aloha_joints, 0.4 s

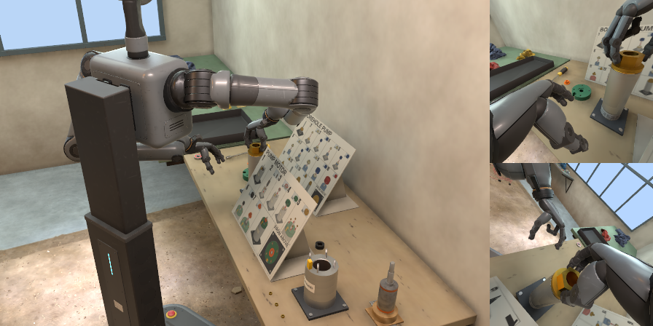R joints 66 62 -95 91 -52 36 107, 493 -94 1008, -1 0 -100, 6 100 0, 42, tips 15 18 123, 26 76 125, 6 77 125, -13 42 57. L joints -25 16 -44 114 -31 -44 84, 397 36 923, 19 -49 -85, -93 -36 0, 79, tips 17 1 123, 28 -94 125, 6 -94 125, -13 -40 67. Torso joints 835. Base. Camera -847 -1141 1857, 68 56 -48, 63 -78 -2
[-0.430, 0.284, -0.764, 1.983, -0.548, -0.765, 1.459, 0.82, 0.017, 0.001, 0.123, 0.028, -0.094, 0.125, 0.006, -0.094, 0.125, -0.013, -0.040, 0.067, 1.158, 1.089, -1.650, 1.592, -0.901, 0.633, 1.863, 0.44, 0.015, 0.018, 0.123, 0.026, 0.076, 0.125, 0.006, 0.077, 0.125, -0.013, 0.042, 0.057, 0.835, 0.000, 0.000, 0.000]

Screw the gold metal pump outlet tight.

[-0.429, 0.286, -0.763, 1.987, -0.544, -0.768, 1.457, 0.82, 0.017, 0.002, 0.123, 0.028, -0.095, 0.125, 0.006, -0.095, 0.125, -0.013, -0.040, 0.067, 1.175, 0.940, -1.616, 1.379, -0.840, 1.008, 1.417, 0.60, 0.016, 0.009, 0.123, 0.027, 0.084, 0.125, 0.006, 0.083, 0.125, -0.013, 0.041, 0.062, 0.834, 0.000, 0.000, 0.000]
